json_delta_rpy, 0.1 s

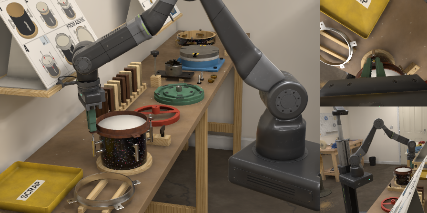R 526 329 992, 0 0 -100, 86 -51 0, 10. Base. Camera -594 1350 1618, 60 -72 -36, -78 -63 -3

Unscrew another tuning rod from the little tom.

{"arm": {"grip": 0.00}}
